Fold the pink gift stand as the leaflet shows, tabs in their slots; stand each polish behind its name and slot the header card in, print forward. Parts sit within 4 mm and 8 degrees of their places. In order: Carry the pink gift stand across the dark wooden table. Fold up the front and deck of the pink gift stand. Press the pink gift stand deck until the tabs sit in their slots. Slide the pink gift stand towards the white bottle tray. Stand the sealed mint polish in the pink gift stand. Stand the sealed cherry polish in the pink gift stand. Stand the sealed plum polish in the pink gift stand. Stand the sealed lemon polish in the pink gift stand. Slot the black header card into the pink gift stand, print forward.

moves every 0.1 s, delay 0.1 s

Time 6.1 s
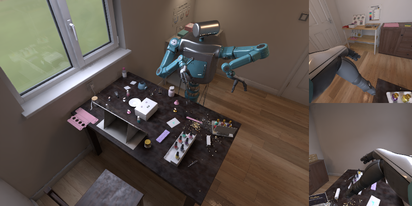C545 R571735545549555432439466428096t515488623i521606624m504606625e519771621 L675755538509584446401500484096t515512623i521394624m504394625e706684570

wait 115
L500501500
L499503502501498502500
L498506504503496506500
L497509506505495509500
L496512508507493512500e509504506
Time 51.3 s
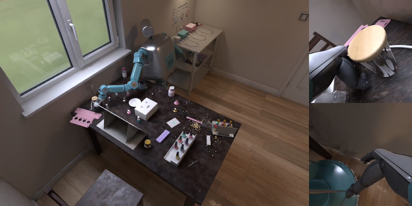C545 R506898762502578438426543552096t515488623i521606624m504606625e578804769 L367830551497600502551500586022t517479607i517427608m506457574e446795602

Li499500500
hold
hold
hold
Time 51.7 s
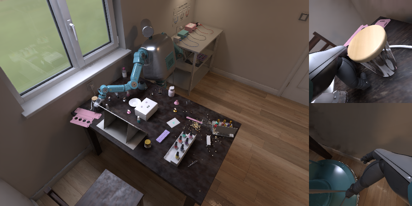C545 R506898762502578438426543552096t515488623i521606624m504606625e578804769 L367830551497600502551499586022t517479607i517427607m506457574e446795602

hold
hold
hold
hold
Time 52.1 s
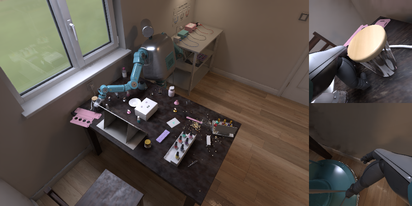C545 R506898762502578438426543552096t515488623i521606624m504606625e578804769 L367830551497600502551499586022t517479607i517427607m506457574e446795602

L500493495497506497500
L498485490493511495500
L496485483491514494500
L495492477491514493500i500501500
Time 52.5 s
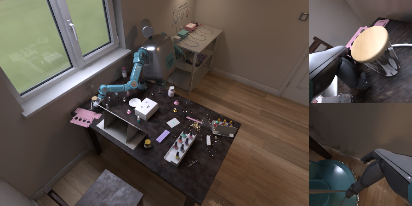C545 R506898762502578438426543552096t515488623i521606624m504606625e578804769 L367827549501600498558501581022t517479607i517427608m506457574e446792601

L494495474491515493500i500501500
L495496475490515494500i501500500
L496498478490515494500i500499500
L496499481490515494500
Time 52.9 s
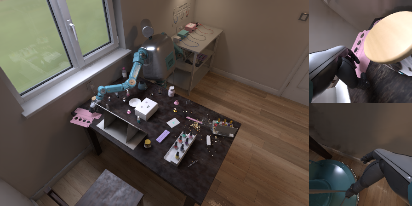C545 R506898762502578438426543552096t515488623i521606624m504606625e578804769 L365824538509598483575505566022t517479607i517428608m506457574e442785597

L496500484490515493500
L497501486490515493500
L497502487491515494500
L498503488491515494500
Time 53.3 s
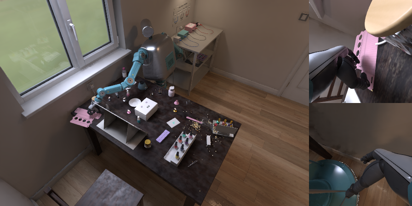C545 R506898762502578438426543552096t515488623i521606624m504606625e578804769 L364824530513593466588505547022t517479607i517427608m506457574e440780596

L498502488490515494500
L498503489491514494500
L499508491493511495500
L499512494495508497500
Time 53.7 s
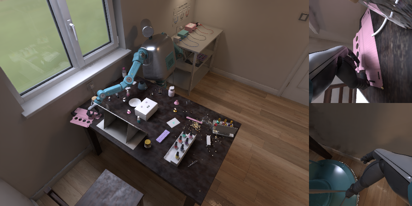C545 R506898762502578438426543552096t515488623i521606624m504606625e578804769 L363825524512587451597501526022t517479607i517427608m506457574e438778596

L500512497
L500508499
L501504502502498500500
L503503504504496500500
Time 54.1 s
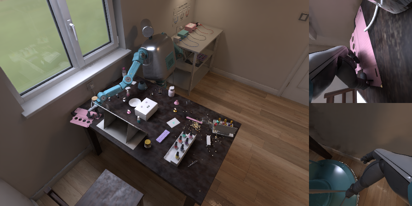C545 R506898762502578438426543552096t515488623i521606624m504606625e578804769 L363828523510584446598500519022t517479606i517427607m506457574e436778596

L505503506506494501500i500501500
L506503507507493501500
L507503508507492501500
L507503510507491501500i500501501
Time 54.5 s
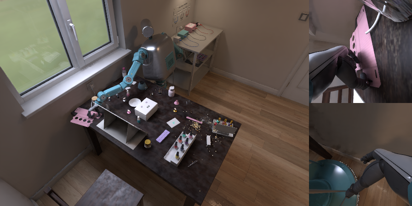C545 R506898762502578438426543552096t515488623i521606624m504606625e578804769 L364829525513588453597500526022t517479606i517427607m506457574e437778596

L508503510505490501500
L507503510504490501500i500501501
L506503509502492500500
L505503507501494499500
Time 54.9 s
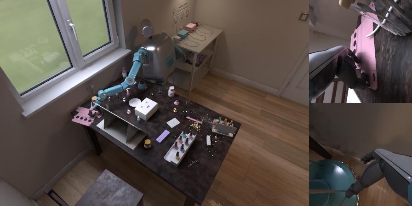C545 R506898762502578438426543552096t515488623i521606624m504606625e578804769 L366829529516591462592500538022t517479607i517427608m506457574e440781596

L504503504500496499500
hold
hold
hold
